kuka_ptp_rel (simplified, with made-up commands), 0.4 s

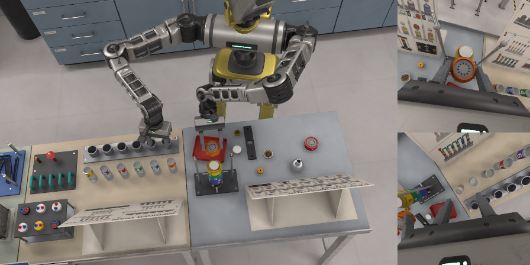R joints 92 56 -89 104 -96 86 48, 477 -260 242, 18 0 -98, 0 -100 0, 56. L joints 106 -10 -114 98 65 -88 -51, 441 -58 220, 68 21 -71, 29 -96 0, 57. Torso joints 453. Base. Camera 1116 150 1625, -45 -17 -88, -21 97 -8

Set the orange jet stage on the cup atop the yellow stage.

L: PTP_REL {A1 -0.62, A2 2.85, A3 -1.10, A4 -3.49, A5 -1.60, A6 4.00, A7 -5.06}
L: GRIP(47.2)
